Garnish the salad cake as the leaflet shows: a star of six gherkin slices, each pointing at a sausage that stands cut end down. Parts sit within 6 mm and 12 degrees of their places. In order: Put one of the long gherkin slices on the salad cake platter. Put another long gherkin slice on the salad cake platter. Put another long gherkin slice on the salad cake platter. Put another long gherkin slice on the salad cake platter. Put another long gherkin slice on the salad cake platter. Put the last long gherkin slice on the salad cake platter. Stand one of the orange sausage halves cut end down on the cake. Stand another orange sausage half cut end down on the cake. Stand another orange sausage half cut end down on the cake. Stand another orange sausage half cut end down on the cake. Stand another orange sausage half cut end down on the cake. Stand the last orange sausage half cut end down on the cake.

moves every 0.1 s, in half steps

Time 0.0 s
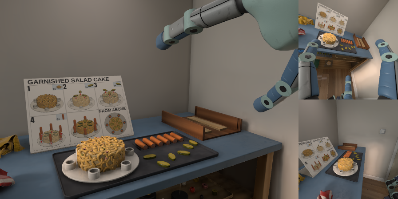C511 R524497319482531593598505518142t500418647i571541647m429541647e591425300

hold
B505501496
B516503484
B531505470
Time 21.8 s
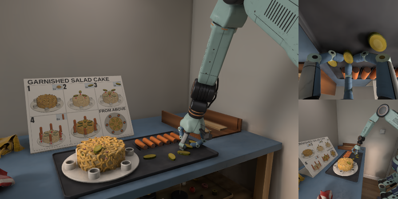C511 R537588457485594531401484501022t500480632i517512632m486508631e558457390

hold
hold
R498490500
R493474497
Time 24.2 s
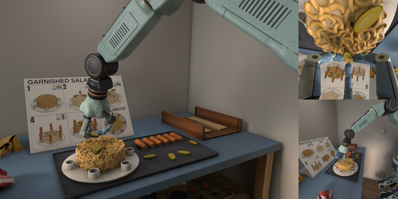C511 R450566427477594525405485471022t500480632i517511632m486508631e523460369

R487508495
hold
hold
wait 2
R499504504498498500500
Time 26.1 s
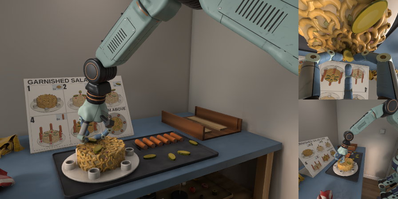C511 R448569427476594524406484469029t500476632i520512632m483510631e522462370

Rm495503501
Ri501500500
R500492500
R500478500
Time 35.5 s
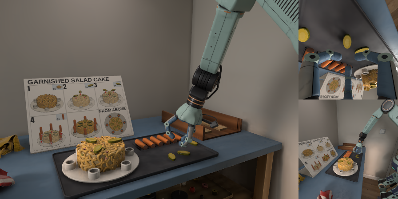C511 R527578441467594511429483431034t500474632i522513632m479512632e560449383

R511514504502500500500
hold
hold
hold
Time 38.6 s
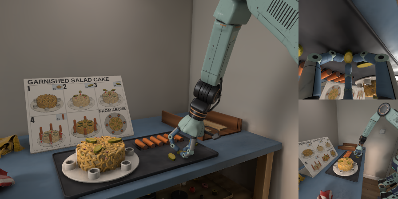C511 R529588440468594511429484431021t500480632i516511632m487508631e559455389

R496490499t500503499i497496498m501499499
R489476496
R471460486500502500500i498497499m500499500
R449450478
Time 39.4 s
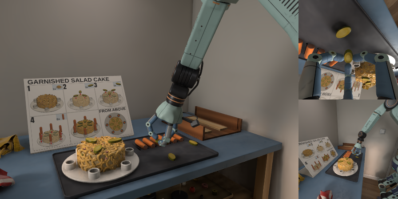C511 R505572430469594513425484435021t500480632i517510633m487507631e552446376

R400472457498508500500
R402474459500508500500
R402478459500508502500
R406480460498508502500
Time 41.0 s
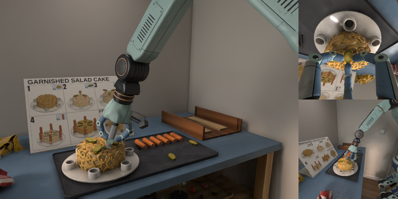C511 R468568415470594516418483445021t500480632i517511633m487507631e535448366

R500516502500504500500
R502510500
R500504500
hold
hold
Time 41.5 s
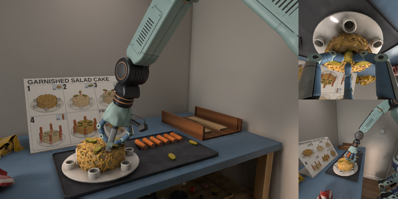C511 R468570415470594516418483446021t500480632i517511633m487507631e534449367

hold
Rt500501500i499499500
Rt500499500i501501500m499501500
Rt500496500i503502500m497502500
Rt500494500i505503500m495503500
Rt500494500i505502500m493504501
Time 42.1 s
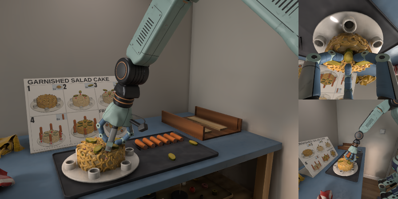C511 R468570415470594516418483446026t500477633i519512633m484509631e534449367

Rt500497500
Rm496503501
Rt500501500
hold
R500498500
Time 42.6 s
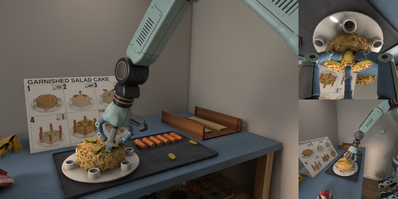C511 R468570415470594516418483446035t500474633i522513633m479512632e534449367

R500486500
R502472502
R517464505500502500500
R535464511500508500500
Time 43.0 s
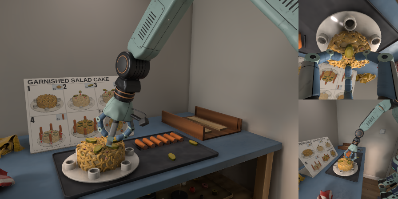C511 R470565415470594517417483447035t500475633i522513633m479513632e537446365

R559484521500526500500
R580506531500546500500
R584520532500558500500
R579520529502562500500
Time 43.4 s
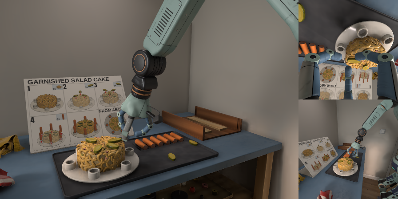C511 R485564421476594525405482474035t500475633i522513633m479513632e543442364

R577522527502562498500
R577524529500564498500
R580526531500568500500
R584530532500568500500
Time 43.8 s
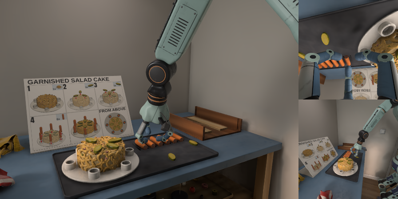C511 R503570428490594533404482521035t500475633i522513633m479513632e545443367

R582534530500554498500
R571536529502536500500
R549534521502518500500
R527526511
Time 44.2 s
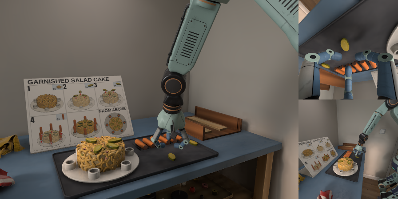C511 R518577434500594535414482547035t500475633i522513633m479513632e546447373

R511514502
R502504500
hold
hold
hold
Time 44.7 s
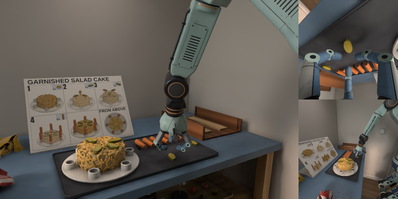C511 R520579435500594535414482548035t500475633i522513633m479513632e546447374

R500508500
R500520498498500500500
R502530498498500498500
R502534500
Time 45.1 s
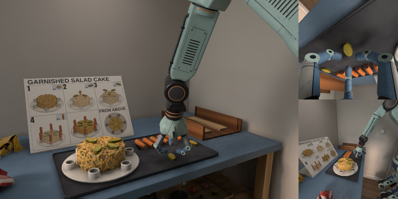C511 R520583434501594534414483548035t500475633i522513633m479513632e544450376

R500528500
R500520500
R500510500
hold
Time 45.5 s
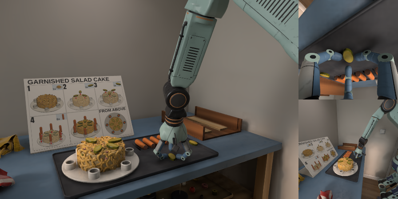C511 R520587434501594534414483548034t500475632i522513632m479513632e543453379

Ri501499501
R500504500t500499501
hold
Rt500504501i497496501m504498501
Ri497497501
R500502502i497497501m504497500
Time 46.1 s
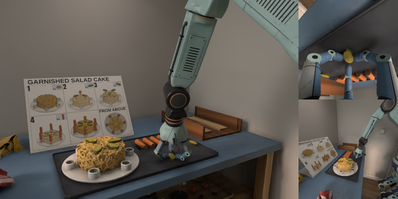C511 R520587434501594534414483548027t500479632i519512632m481511633e543453379

Rt500500501m504497500
Rt500500499i498498498m502498498
Rt500501499i497497498m503499498
Rt500502499i496497498m503498498
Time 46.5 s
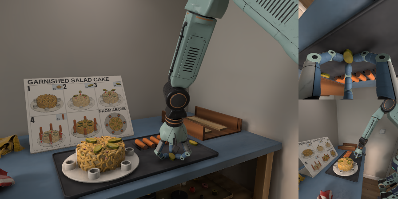C511 R520588434501594534414483548024t500479632i517511632m485509631e543453379

R500500500i497497499
hold
hold
Ri499497499m499501500
R498498502
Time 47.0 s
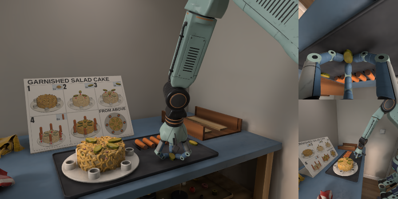C511 R520588434501594534414483548021t500479632i516511632m486508631e543453379

R498488502
R498474500
R489450498500504500500
R478432494500512500500
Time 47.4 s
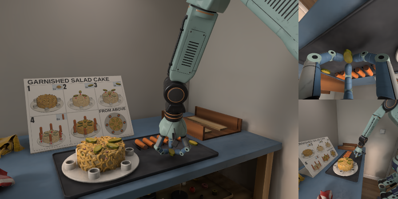C511 R519581434501594534414483549022t500479632i517511632m485508631e544449375

R461426488500526500500t500503499i498497499m501499500
R442430483500538500500
R422444479500550500500
R407460474500556498500
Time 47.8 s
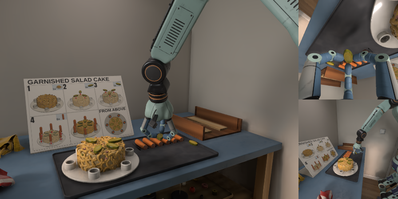C511 R507567431510594533431483570021t500480632i517511633m486508631e542445367

R398474470500560498500
R392484469500562500500
R390494469500562500500i497496498m501500500
R390500471500562500500t500503499i496496498
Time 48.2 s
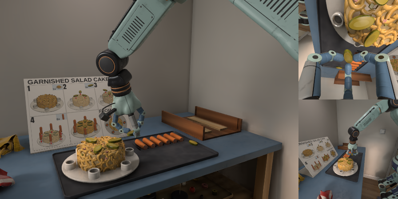C511 R484562423524594525470483594021t500480632i517511633m486508631e527454366

R394504470500558500500
R398504472500550500500m501499500
R407508474502534502500
R418512478502520502500
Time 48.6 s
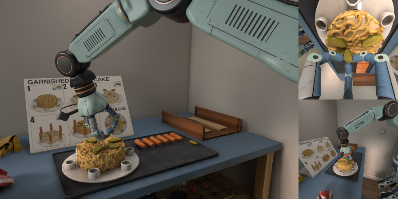C511 R462563416531594514506483598020t500480633i516511633m487507631e512472367

R442514485
R466514493500502500500
R485508497i498496498m500501500
Ri499496498m499501500
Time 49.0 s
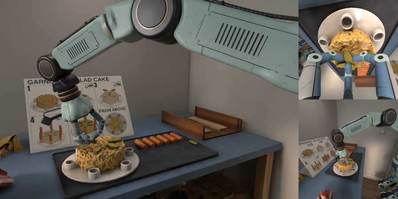C511 R453566414532594513510483598019t500480633i516510633m488507631e506482366

R500500500
hold
hold
R496508503498498502500
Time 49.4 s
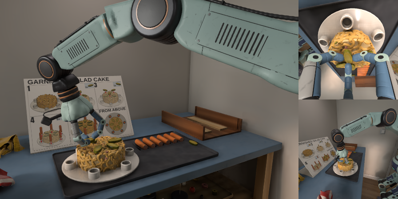C511 R453566414532594513510483598020t500480633i517510633m487508631e506482366

R495514505499496504500
R497518505
R498516502
R498510500
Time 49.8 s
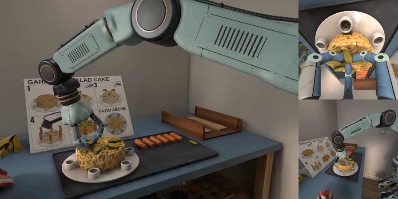C511 R452570415530594513509483598020t500480633i516510632m487508631e506483367

hold
hold
Rt500502499i499498499
Rt500501500i499499500
Rt500499500i501501500m499501500
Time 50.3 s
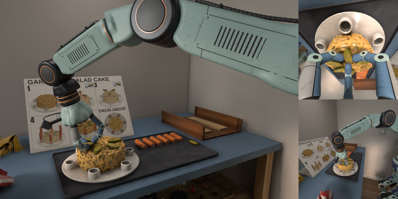C511 R452570415530594513509483598020t500480633i516510632m487508631e506483367

Rt500497500i503502500m497502500
Rt500494500i505502500m495503500
Rt500494500i506503500m493504501
Rt500497499i503502500
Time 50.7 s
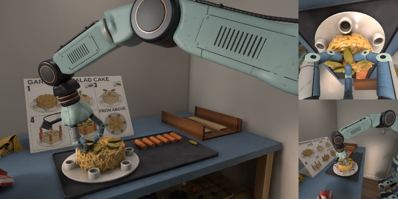C511 R452570415530594513509483598030t500475633i521512632m483510631e506483367

Rm496502501
R500498500t500501500
R500488500m498501501
R502474502
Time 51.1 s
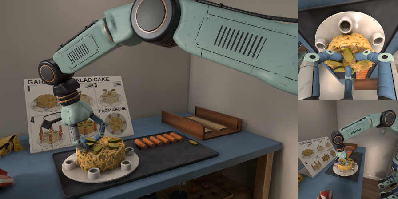C511 R452569415530594513509483598034t500475633i522513632m479512632e506483367

R516460507
R532456516
R557472531499508504500
R578492543499516506500
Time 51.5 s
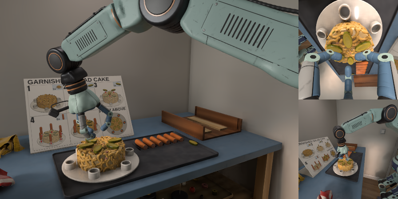C511 R459561418529595513511484598035t500475633i522513632m478513632e511474368

R590502549500524510500
R592504551498532513500
R596504552497538515500
R599506554497540517500
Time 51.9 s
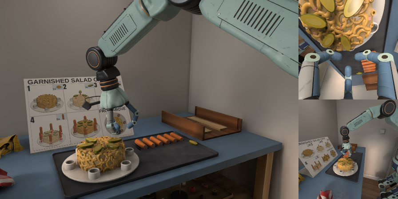C511 R479562429522597506534487593035t500475633i522513632m478513632e525464375

R603508555499540516500
R603508555499542516500
R603508555497542517500
R603508555497540515500
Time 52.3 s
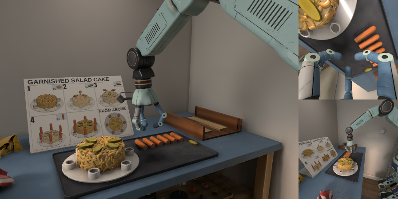C511 R502564441509600499563495578035t500475633i522513632m478513632e539458381

R601508553499538515500
R596510552499538515500
R592508551498534513500
R589508547498526511500
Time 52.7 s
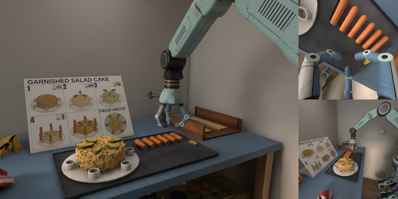C511 R523566453498600496582504557035t500475633i522513632m478513632e551457387

R584508544500518508500
R575508540501510504500
R555506530
R535502520500502500500
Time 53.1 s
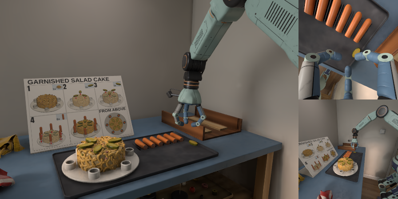C511 R539567461493600496587508550035t500475633i522513632m478513632e559459392

R516502509
hold
hold
hold
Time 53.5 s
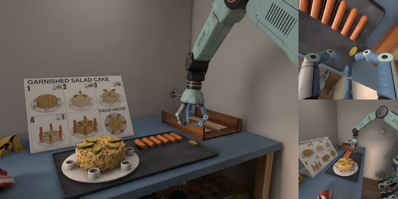C511 R541568463493600496587508549035t500475633i522513632m478513632e560459393

R500510498t500491502i509505504m491505504
R502522498t500490503
R504530499502500498500t500491503
R506534499
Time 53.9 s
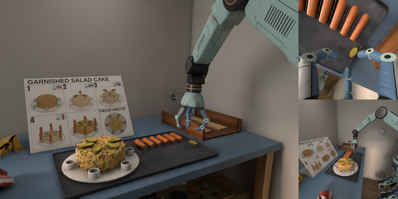C511 R541572462494600497587507549053t500466635i529518636m470517636e560461394

R506532499t500499501
R506526499
R502514500
hold
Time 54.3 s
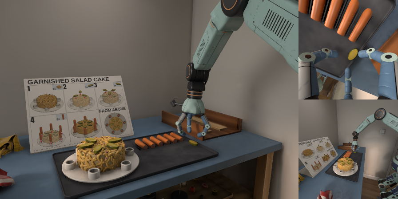C511 R542577462494600497587507549055t500465636i530518636m469518636e560463396

hold
hold
hold
R500512498t500499501i502500502m498501502
R497524496
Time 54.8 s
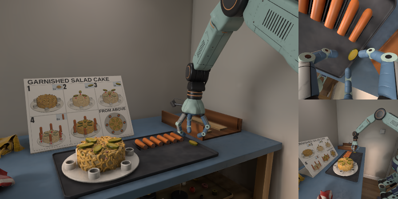C511 R542578462494600497587507549055t500465637i531518637m469518637e560464396

R497532496t500499501
R498532498i500500501m500500501
R498526498
R500520500t500499501
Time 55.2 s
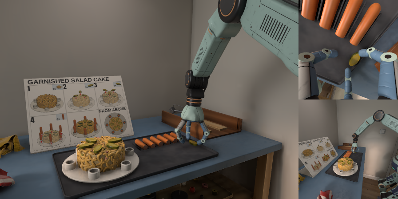C511 R541585461494600497587507549058t500464638i532518639m468519639e559467398

R500512500
hold
hold
R500500502t500502498i496498494m504497494
R500502502t500505494
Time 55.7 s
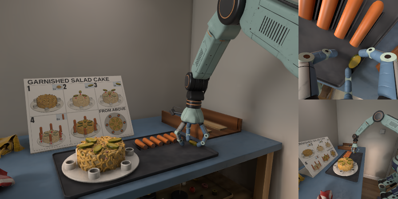C511 R541586462494600497587507549057t500464638i531518638m469518638e559468399

Rt500505496i499500500m501499500
R500502500t500503499i497499501m503499501
Rt500500499i499499499m501500499
Rt500500501i498498498m502499498
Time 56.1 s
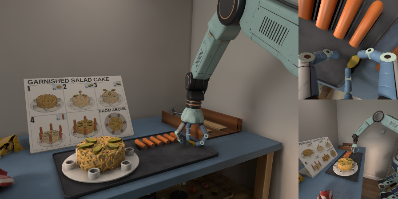C511 R541587462494600497587507549050t500468635i529517636m471516636e559468399

Rt500499503i496498498m504498498
Rt500499503
Rt500501500i496498497m504498497
Rt500502498
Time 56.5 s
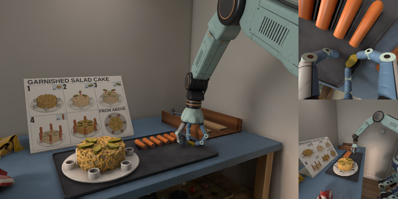C511 R541587462494600497587507549046t500467637i526515634m474515633e559468399

Rt500500498i502501499m498501499
Rt500500497
Ri503502501m497502501
hold
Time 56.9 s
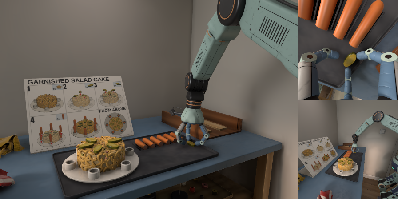C511 R541587462494600497587507549047t500468633i527515632m473515632e559468399

R497504496
R494508491
R493508485
R493506483500500498500
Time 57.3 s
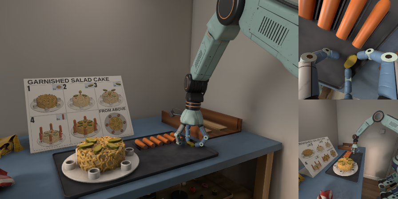C511 R540588460494600497587507549048t500468633i528516632m472516632e558468398

R490504482
R490502480
R489502478
R489502478
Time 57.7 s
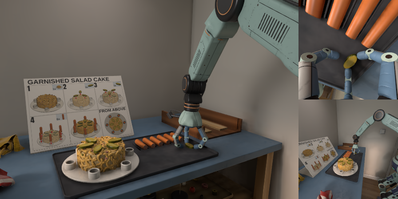C511 R538588456495600497587506549048t500468633i527516632m473516632e557466397

R491502484
R494502489
Ri501500501
hold
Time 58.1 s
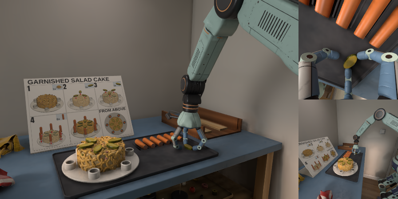C511 R537588453495600497587506549048t500468633i527516632m473516632e556465395

hold
Rm499500501
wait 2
R502492502t500501500i498499500m502499500
R505480503498502500500t500505498i492495497m507496497
R505472503493514493500t500510496i486492493m514492493
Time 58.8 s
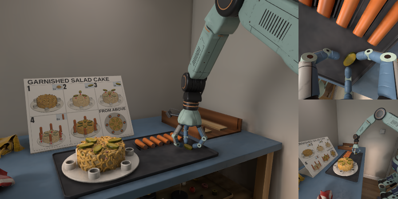C511 R537585453495600496588506547040t500471632i524514631m476514631e556464395

R504472501487530484500t500512494i484491491m516491491
R502478498481544477500t500498502i504503503m496502503
R503486495476554474500t500494503
R503490495476552474500
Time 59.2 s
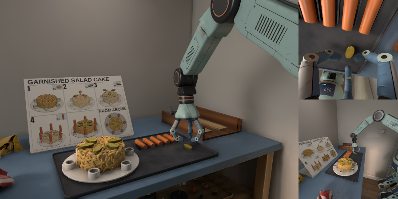C511 R539581452508598480599495514037t500472632i522513632m478513632e554468397

R503492495481546475500t500497501
R505492493486534482500m498501500
R503494493490520490500i501500500
R502496498495508495500
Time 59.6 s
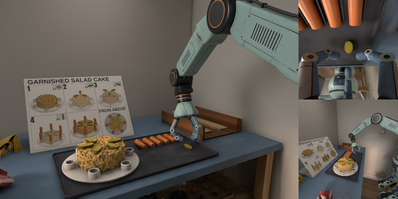C511 R540579451514594469598483494043t500471632i525515633m475514633e553474400

hold
hold
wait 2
R500510500t500503499i498498499m502499499
R502520500500502502500t500508497i491495495m509495495
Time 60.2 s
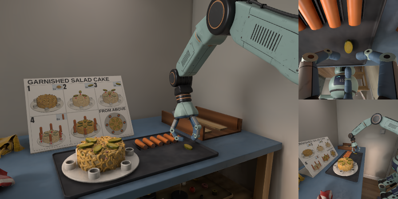C511 R540580451514594469598483494042t500471632i525514633m475514632e553475400

R502530500t500503500i497498499m503498499
R500534502t500507497i490495495m510495495
R500530500t500500501i499499501m501500501
R500522500502500500500t500505498i493496497m507496497
